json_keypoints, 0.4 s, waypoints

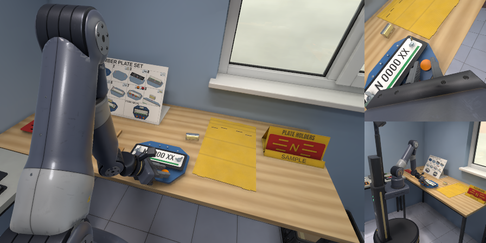R 430 -66 851, 53 -54 -65, -71 -70 0, 29. Base. Camera 3 -216 1426, 78 17 -60, 25 -97 5
{"arm": {"points": [365.9, -0.8, 928.9, 447.2, -48.8, 850.9, 412.6, -82.9, 851.0]}, "base": [0.0, 0.0, 0.000]}

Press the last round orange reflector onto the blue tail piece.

{"arm": {"points": [365.4, -0.4, 918.6, 436.4, -58.4, 840.6, 422.2, -72.5, 840.7]}, "base": [0.0, -0.1, 0.000]}
